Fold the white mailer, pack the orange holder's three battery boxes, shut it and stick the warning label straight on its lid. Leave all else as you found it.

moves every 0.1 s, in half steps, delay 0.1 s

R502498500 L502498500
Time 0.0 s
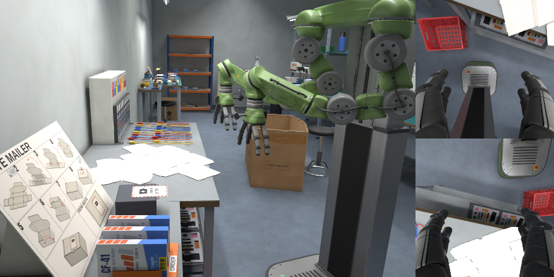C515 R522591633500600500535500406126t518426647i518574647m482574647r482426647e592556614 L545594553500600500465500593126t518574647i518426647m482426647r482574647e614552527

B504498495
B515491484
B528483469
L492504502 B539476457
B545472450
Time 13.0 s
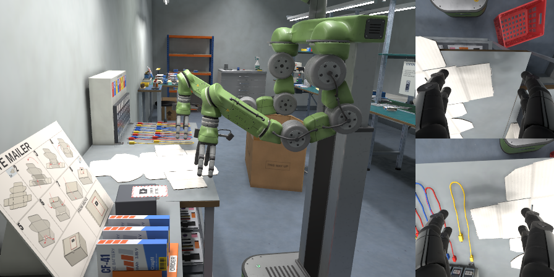C515 R465604646488599509509510401126t518426647i518574646m482574647r482426647e544571631 L499610531485598491510492401126t518574647i518426647m482426647r482574647e579579530

R398502492501496524500 L500550504501500502500
R396500493503496523500 L500536500
R397502495503498525500 L500524500
R408512494503498523500 L500516500
R440530496502498517500 L502506499
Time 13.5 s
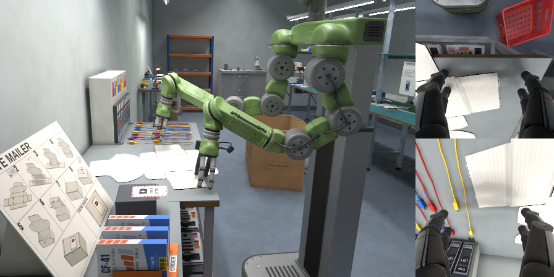C515 R438606644469595510510514401126t518426647i518574646m482574647r482426647e530571631 L498620532484598491510493401126t518574647i518426647m482426647r482574647e581585530

R474548497501500511500
R496552497
R503542496
R504528498 L503502501498500501500
R502516499
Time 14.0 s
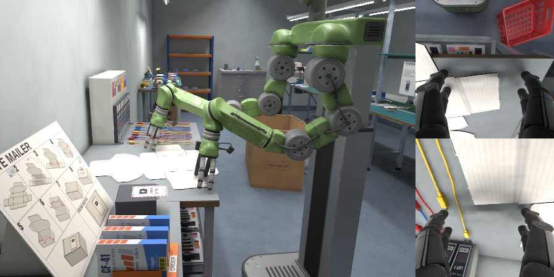C515 R434616644465593510509514401126t518426647i518574646m482574647r482426647e531575631 L499620532484598491510493401126t518574647i518425646m482426647r482574647e581585530

R503508501
L502502499
hold
hold
R509502496i500499501 L496502502
R515502495 L488502504i500501501
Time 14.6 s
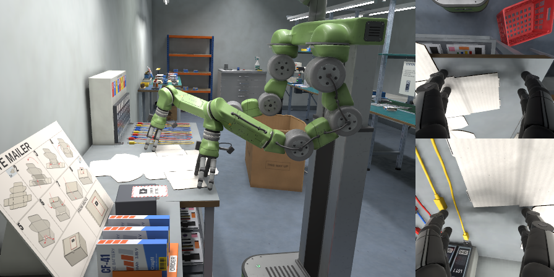C515 R434618644465593510509514401126t518426647i518575646m482574647r482426647e531576631 L499620532483598491510493401126t518574647i518426646m482426647r482574647e581585530

R513502494 L487500497
R508502494 L488500490i500502501
R506502495 L487500482
R506502495 L485500478
R507504492 L481500476i500503501
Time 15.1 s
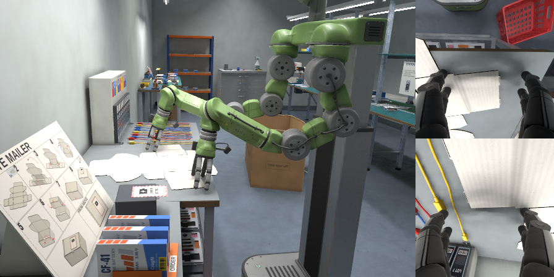C515 R436618643465593510509514401126t518426647i518573647m482574647r482426647e533577630 L495620530484598491509493401126t518574647i518424646m482426647r482574647e578585530

R509504491 L480500474i500504501
R509504491i500501499 L480500474i500504501
R508504489i500502499 L480500474
R508504489 L480500477i500505502
R508504489i500503499 L483500479
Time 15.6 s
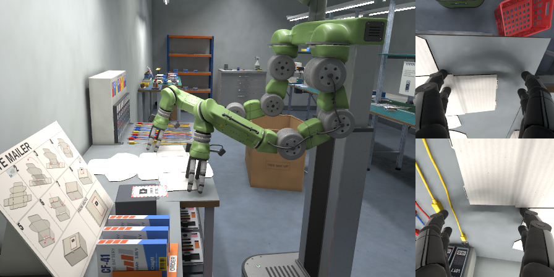C515 R438618641465593510509514401126t518426647i518572647m482574647r482426647e534578630 L490620524484598491510493401126t518574647i518425646m482426647r482574647e573584529

R507504492 L487500482
R505504493i500503498 L490500485i500505502
Ri500504498 L494500492
hold
R502502499 L504500498
